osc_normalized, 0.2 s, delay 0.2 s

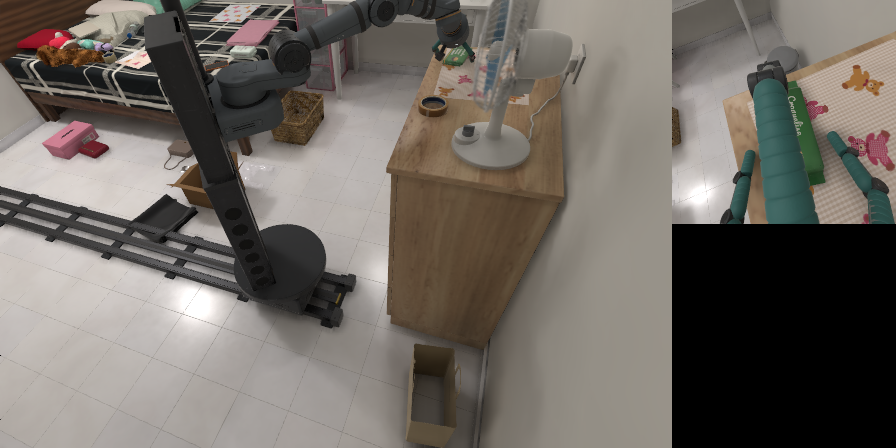R 887 97 983, 57 48 -67, 82 -45 37, 128. Base. Camera 2 -1104 1632, 17 64 -75, 93 -35 -9

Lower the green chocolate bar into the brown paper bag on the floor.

[0.000, 0.000, 0.006, 0.000, 0.000, 0.000, -0.37, 0.000, 0.000, 0.000]
